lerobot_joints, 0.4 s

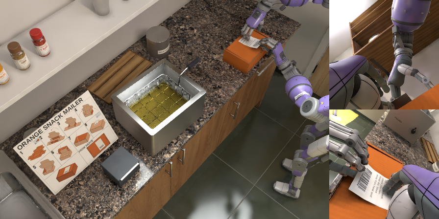R joints 80 32 -72 59 94 -67 -47, 566 -163 1011, -4 -12 -99, 39 91 -12, 73, tips 15 3 124, 21 91 125, 4 90 125, -13 92 121. L joints 35 4 -71 70 -105 -65 124, 497 -106 1026, 97 -21 -12, -11 3 -99, 20, tips 16 -27 125, 21 -62 125, 4 -62 125, -13 -62 121. Torso joints 536. Base. Camera 350 1197 2234, 27 -48 -83, -88 -48 -1
{"right_j1.pos": 79.8, "right_j2.pos": 32.3, "right_j3.pos": -71.8, "right_j4.pos": 59.1, "right_j5.pos": 93.9, "right_j6.pos": -67.4, "right_j7.pos": -47.1, "right_grip.pos": 76, "right_thumb_x.pos": 14.9, "right_thumb_y.pos": 2.5, "right_thumb_z.pos": 124.3, "right_index_x.pos": 21.1, "right_index_y.pos": 90.5, "right_index_z.pos": 125.3, "right_middle_x.pos": 4.0, "right_middle_y.pos": 90.3, "right_middle_z.pos": 125.1, "right_ring_x.pos": -12.9, "right_ring_y.pos": 91.8, "right_ring_z.pos": 121.5, "left_j1.pos": 35.5, "left_j2.pos": 4.3, "left_j3.pos": -71.4, "left_j4.pos": 69.7, "left_j5.pos": -105.1, "left_j6.pos": -64.7, "left_j7.pos": 124.4, "left_grip.pos": 20, "left_thumb_x.pos": 15.7, "left_thumb_y.pos": -27.4, "left_thumb_z.pos": 125.4, "left_index_x.pos": 21.0, "left_index_y.pos": -61.6, "left_index_z.pos": 125.0, "left_middle_x.pos": 3.8, "left_middle_y.pos": -62.3, "left_middle_z.pos": 125.2, "left_ring_x.pos": -12.6, "left_ring_y.pos": -62.3, "left_ring_z.pos": 121.4, "t1.pos": 536.4, "forward.pos": 0.0, "left.pos": 0.0, "turn_left.pos": 0.0}

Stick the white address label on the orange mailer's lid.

{"right_j1.pos": 79.7, "right_j2.pos": 35.7, "right_j3.pos": -74.1, "right_j4.pos": 66.7, "right_j5.pos": 93.4, "right_j6.pos": -66.0, "right_j7.pos": -42.2, "right_grip.pos": 78, "right_thumb_x.pos": 14.9, "right_thumb_y.pos": 3.4, "right_thumb_z.pos": 123.9, "right_index_x.pos": 21.0, "right_index_y.pos": 90.4, "right_index_z.pos": 125.3, "right_middle_x.pos": 3.8, "right_middle_y.pos": 94.9, "right_middle_z.pos": 126.1, "right_ring_x.pos": -12.9, "right_ring_y.pos": 92.2, "right_ring_z.pos": 121.5, "left_j1.pos": 32.2, "left_j2.pos": 8.4, "left_j3.pos": -70.9, "left_j4.pos": 79.2, "left_j5.pos": -103.4, "left_j6.pos": -63.1, "left_j7.pos": 118.7, "left_grip.pos": 17, "left_thumb_x.pos": 14.8, "left_thumb_y.pos": -31.6, "left_thumb_z.pos": 124.4, "left_index_x.pos": 21.1, "left_index_y.pos": -61.5, "left_index_z.pos": 124.9, "left_middle_x.pos": 3.9, "left_middle_y.pos": -62.4, "left_middle_z.pos": 125.2, "left_ring_x.pos": -12.6, "left_ring_y.pos": -62.4, "left_ring_z.pos": 121.4, "t1.pos": 535.8, "forward.pos": 0.0, "left.pos": -0.1, "turn_left.pos": 0.0}
